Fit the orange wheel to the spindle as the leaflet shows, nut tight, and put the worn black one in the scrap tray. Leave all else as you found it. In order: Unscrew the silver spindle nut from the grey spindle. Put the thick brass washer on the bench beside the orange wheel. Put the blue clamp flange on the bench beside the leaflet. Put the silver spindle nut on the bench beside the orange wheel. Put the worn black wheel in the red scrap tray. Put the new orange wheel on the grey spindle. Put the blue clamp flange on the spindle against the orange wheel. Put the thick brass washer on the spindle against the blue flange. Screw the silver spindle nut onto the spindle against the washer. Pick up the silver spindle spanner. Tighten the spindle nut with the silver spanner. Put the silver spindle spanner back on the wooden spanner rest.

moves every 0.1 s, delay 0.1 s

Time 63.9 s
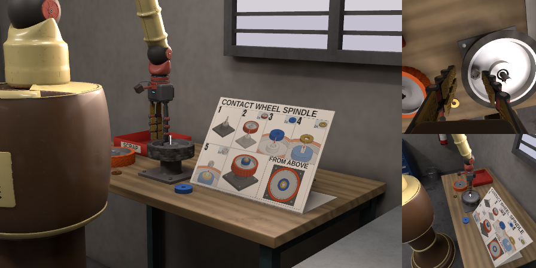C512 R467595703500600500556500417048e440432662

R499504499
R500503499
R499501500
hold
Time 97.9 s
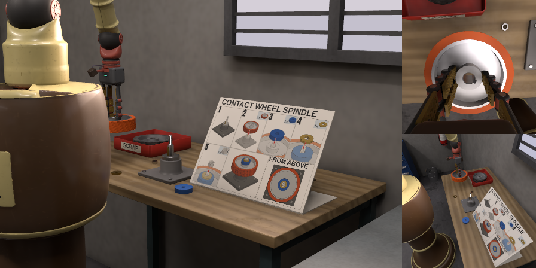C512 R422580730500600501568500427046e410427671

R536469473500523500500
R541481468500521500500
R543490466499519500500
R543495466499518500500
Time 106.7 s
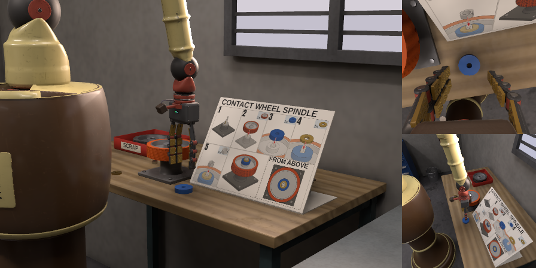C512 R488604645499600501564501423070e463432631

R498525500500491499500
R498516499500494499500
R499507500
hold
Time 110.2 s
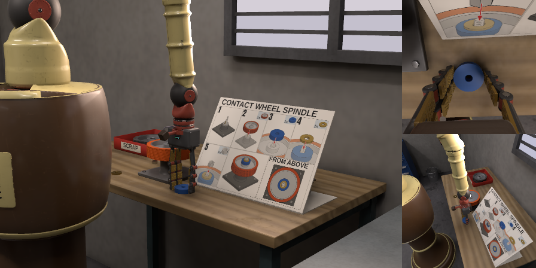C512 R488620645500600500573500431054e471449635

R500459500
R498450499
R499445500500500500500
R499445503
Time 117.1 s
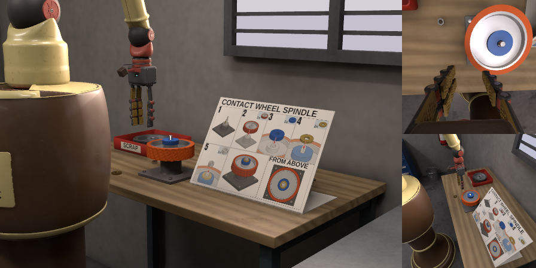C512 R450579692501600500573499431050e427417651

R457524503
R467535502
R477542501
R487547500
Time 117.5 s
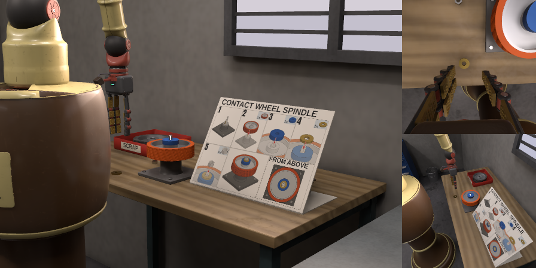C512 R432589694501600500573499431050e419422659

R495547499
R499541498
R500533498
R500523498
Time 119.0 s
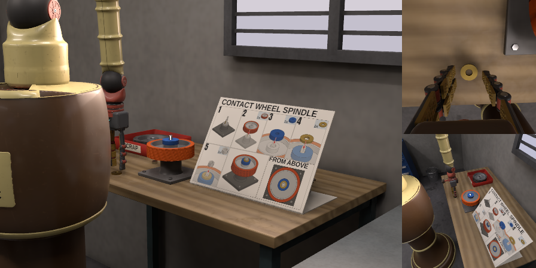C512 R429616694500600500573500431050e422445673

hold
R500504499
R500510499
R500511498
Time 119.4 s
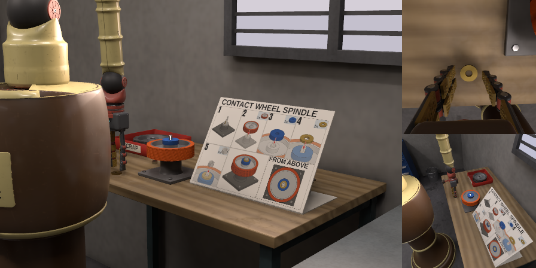C512 R429618694500600500573500431050e422446673

R500507499
hold
hold
hold
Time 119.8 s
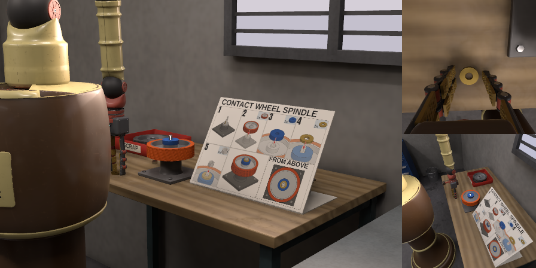C512 R429621694500600500573500431050e423449675

R501499498500500500479
R501499499
hold
hold
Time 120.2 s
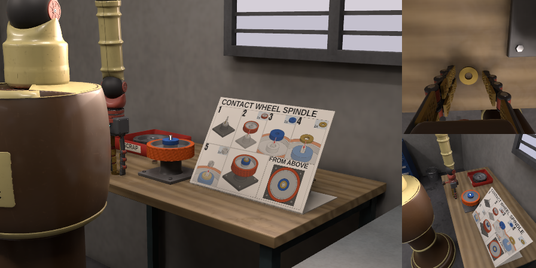C512 R429621694500600500573500431049e423449675

hold
hold
R500498498500500500491
hold
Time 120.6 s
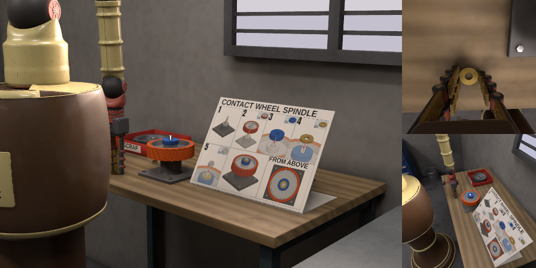C512 R429621694500600500573500431034e423449675

hold
hold
R501487499
R501472499
R501457500
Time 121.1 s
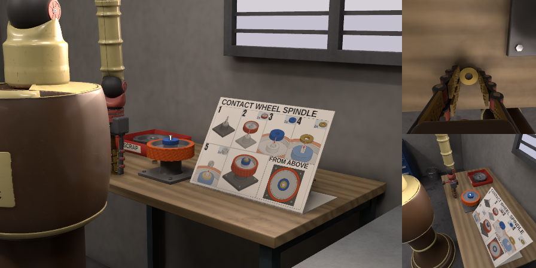C512 R429619694500600500573500431034e422448674

R502450498
R512448498
R524453497
R539463496
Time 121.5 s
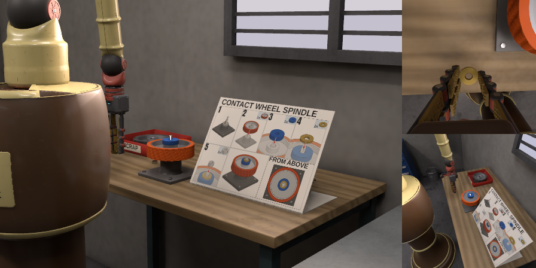C512 R431600694501600501573500432034e421431665

R549474494
R554480494
R555481494
R554481493500500499500
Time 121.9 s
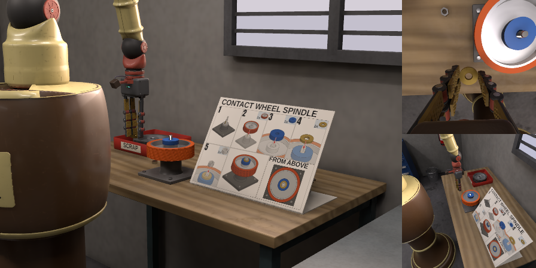C512 R449587692499600500573501431034e430422655

R551482493
R544489494
R535498495
R521507497
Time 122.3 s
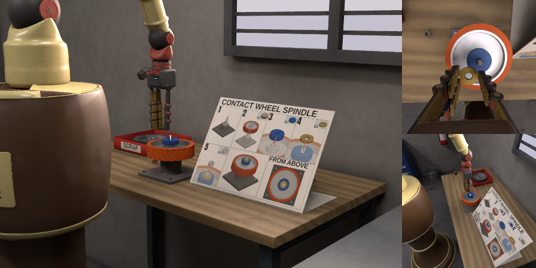C512 R470581690499600501573501431034e439421649

R508511498
R501507499
hold
R498498499
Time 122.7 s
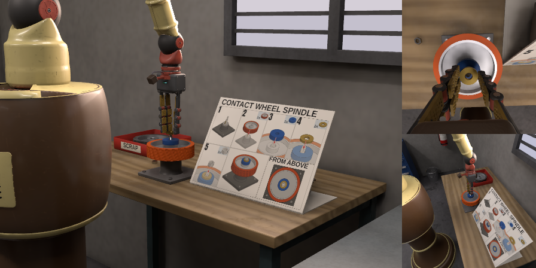C512 R476585689500600500573500431034e443424650

hold
hold
hold
hold
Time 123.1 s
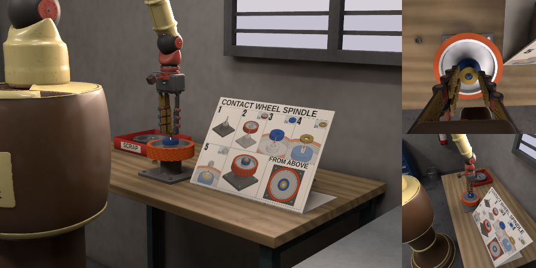C512 R476585689500600500573500431034e443424650

R499499500
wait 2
R499498499
hold
R499499499
R499501499
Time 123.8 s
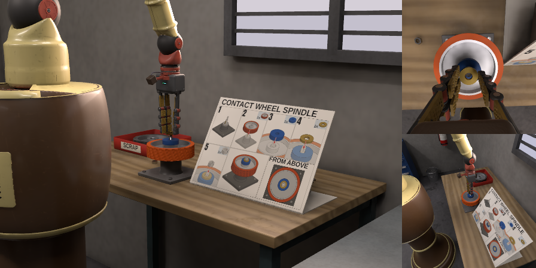C512 R476585689500600500573500431034e443424650

R499502499
R499503499
R499503499
R499504499
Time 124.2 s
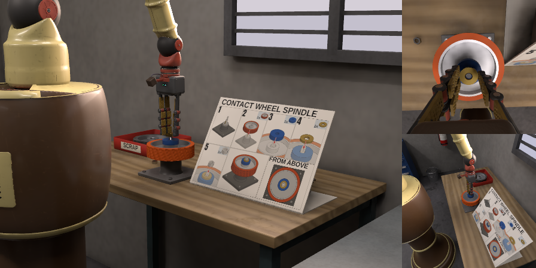C512 R476587689500600500573500431034e444425651

R499503499
R499503499
R500503499
R499503499
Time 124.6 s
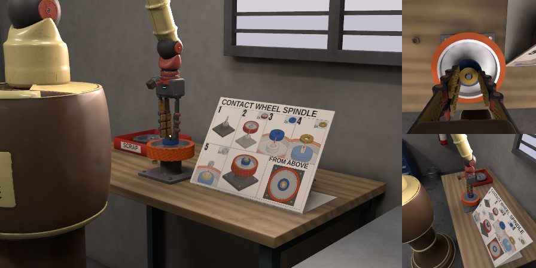C512 R476589689500600500573500431034e445427652

R499502500
hold
hold
R500500499500500500513
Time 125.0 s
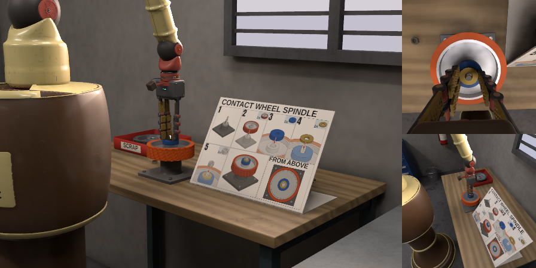C512 R476590689500600500573500431034e445428652

hold
hold
hold
hold
hold
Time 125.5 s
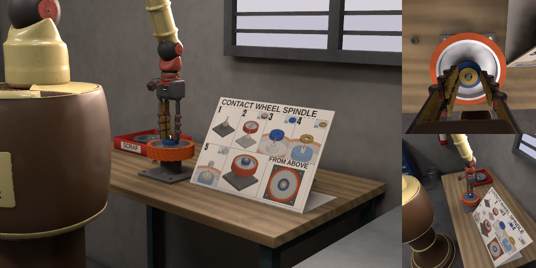C512 R476590689500600500573500431045e445428652

hold
hold
R498488499500499500490
R498477501500498500490
R495471510500492500487
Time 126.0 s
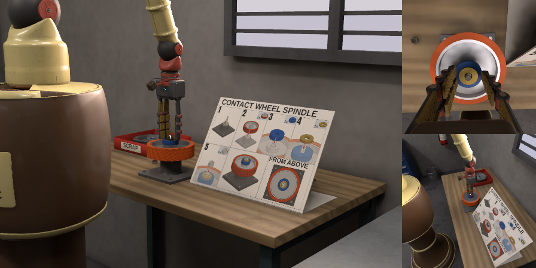C512 R476589689500600500573500432047e445427652

R489474520500485500500
R483484533500482500500
R480494543500481500500
R478501548500481500500
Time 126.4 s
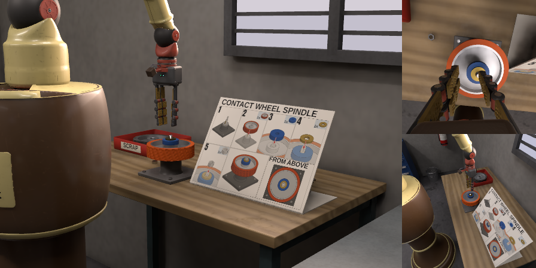C512 R472579698500600500584500446034e439421652

R479503547500481500500
R480510543501479501500
R481519539501476501500
R485531530501476500500
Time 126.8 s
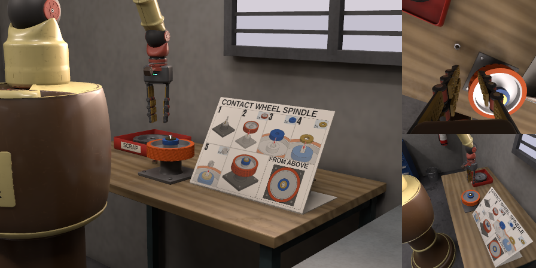C512 R463581718500600500596499473034e434427663

R490540521501476500500
R495547510501478501500
R498547504502481500500
R500541499502485500500
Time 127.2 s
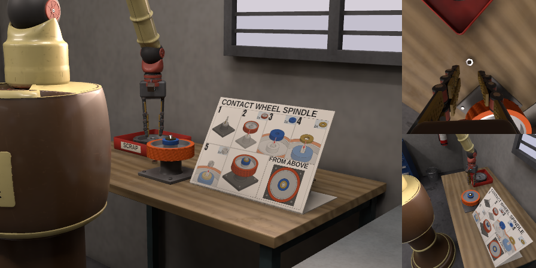C512 R458598729500600499600500508034e433442675

R501532498501488500500
R501523497501491500500
R500515498501494500500
R500507498
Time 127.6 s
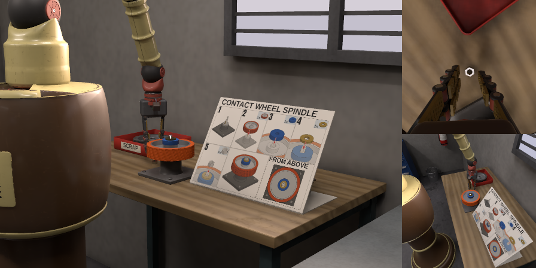C512 R458613729500600500596500527034e436453680

hold
hold
hold
hold
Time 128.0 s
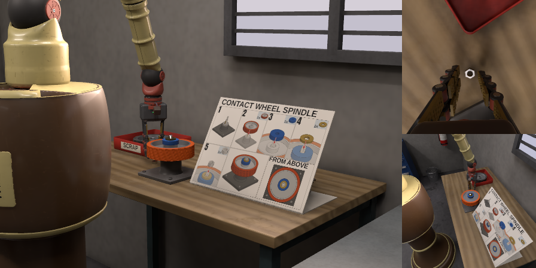C512 R458615729500600500596500529034e436455680

hold
R501498499
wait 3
R501505498500497500500
R501511497500495500500
R501513497
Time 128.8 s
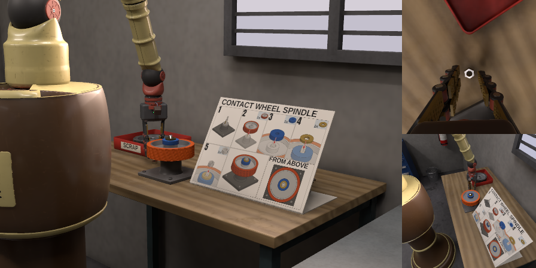C512 R459616729500600500595500530034e436456680

R501509499
R500504499
hold
hold
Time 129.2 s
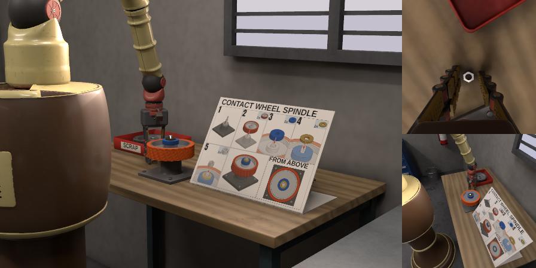C512 R459621728500600500594500533034e437460681

R500498499500500500479
hold
hold
hold
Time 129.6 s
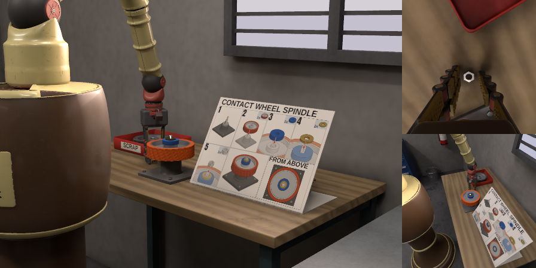C512 R459620728500600500594500533034e437460681

hold
hold
hold
hold
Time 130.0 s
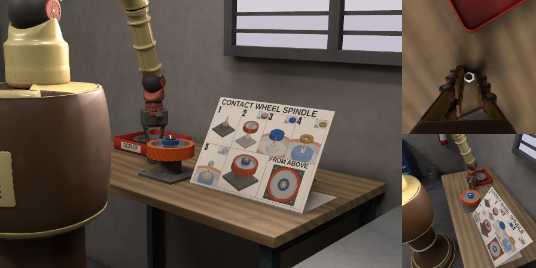C512 R459620728500600500594500533019e437460681

hold
R500499499501500500490
hold
hold
hold
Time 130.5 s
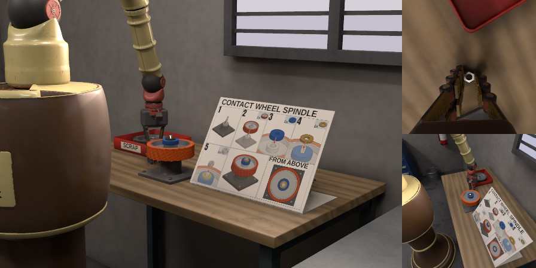C512 R459620728500600500594500533019e437459681

hold
hold
hold
hold
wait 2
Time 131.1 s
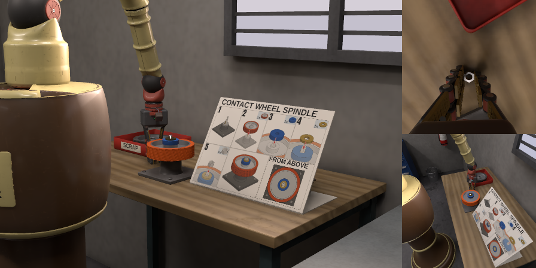C512 R459620728500600501594500533018e437460681

R500487499500498500500
R500473499500494500500
R501458499500484500500
R501451496499473500500
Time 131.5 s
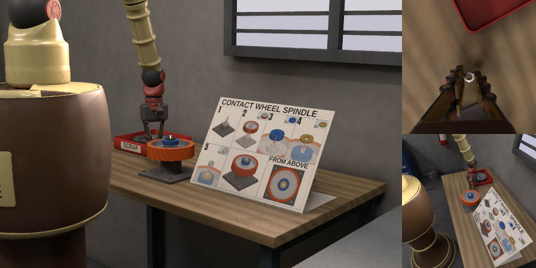C512 R459614728500600501592499539018e436455680

R504448490499465500500
R508451481499462500500
R514461468499462501500
R518471458499464501500
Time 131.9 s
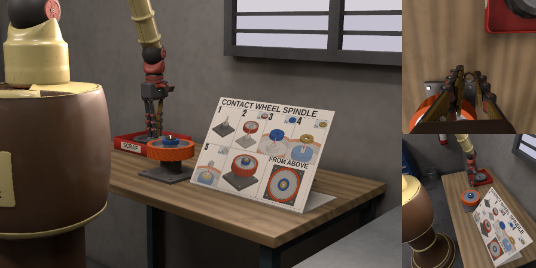C512 R461593723501600501561499579018e434438672

R520478452499465501500
R521479452500465500500
R521480452500466500500
R519482454499467500500
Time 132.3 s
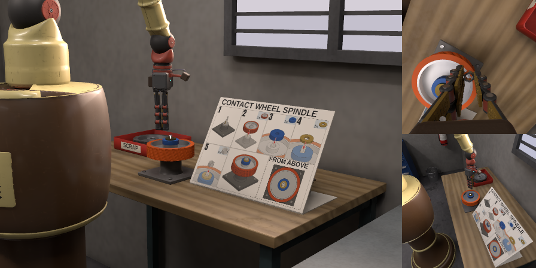C512 R470584704500600502514498599018e438427658

R515490463499470499500
R511500474499474499500
R506509486499481500500
R502511495499488500500
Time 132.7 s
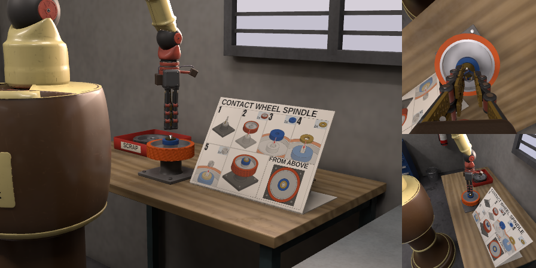C512 R476581690500600501473499596018e442422649

R499507498
R498501498500498499500
hold
hold
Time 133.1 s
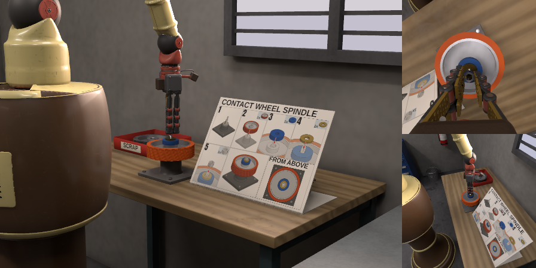C512 R476584689500600500465500594018e443424650

hold
R500499500
R500500501
hold
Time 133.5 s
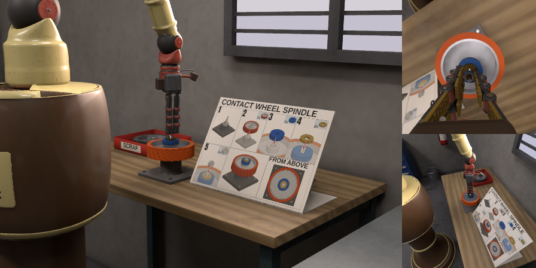C512 R476584689500600500465500594018e443424650

hold
hold
hold
R498500499
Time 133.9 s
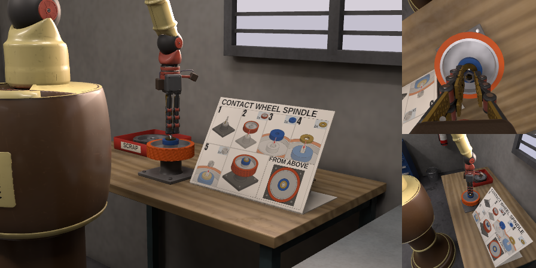C512 R476585689500600500466500594018e443424650

R498501499
R498503499
R499503500
R499503499
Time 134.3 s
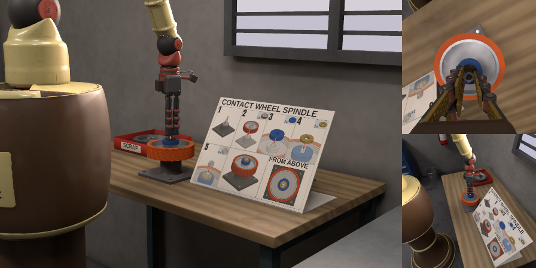C512 R476586689500600500466500594018e443425651

R500502499
hold
R499500499
hold
